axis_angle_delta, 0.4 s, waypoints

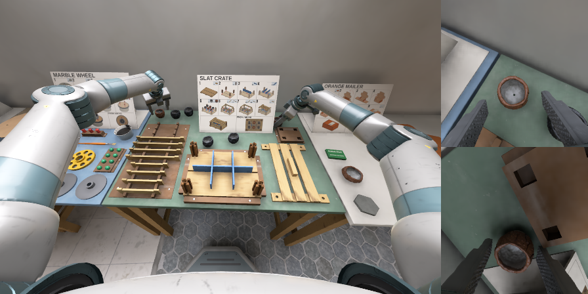R 824 -343 26, 38 19 -91, -77 61 -19, 69. L 889 367 63, 42 28 -87, 56 -83 0, 84. Base. Head 0 49. Camera 135 -1 586, 66 0 -75, 0 -100 0

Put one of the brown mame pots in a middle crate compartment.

right position: 0.0 -0.1 -0.1; rotation: -0.14 -0.84 -0.53 0.1; gripper: 4.6
left position: 0.0 0.0 0.0
base: 0.0 0.0 0.0
